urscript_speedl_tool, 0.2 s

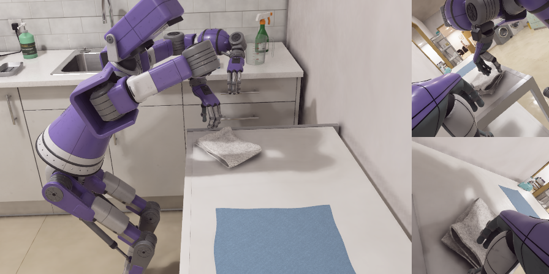R -6 641 1409, -8 100 -3, 62 3 -79, 45, tips 15 17 124, 21 77 125, 4 77 125, -13 78 122. L 89 599 1621, -3 97 -26, 12 26 96, 45, tips 15 -17 124, 21 -77 125, 4 -77 125, -12 -77 121. Camera 712, -1 45 89, 100 3 0

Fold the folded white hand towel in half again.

speedl(in_tool([0.070, 0.174, -0.018, 0.35, 0.06, 0.13]), a=5) # right
rq_move(134) # right
set_thumb([0.000, 0.000, 0.000]) # right
set_index([0.000, 0.000, 0.000]) # right
set_middle([0.000, 0.000, 0.000]) # right
set_ring([0.000, 0.000, 0.000]) # right
speedl(in_tool([0.000, 0.000, 0.000, 0.00, 0.00, 0.00]), a=5) # left
rq_move(134) # left
set_thumb([0.000, 0.000, 0.000]) # left
set_index([0.000, 0.000, 0.000]) # left
set_middle([0.000, 0.000, 0.000]) # left
set_ring([0.000, 0.000, 0.000]) # left
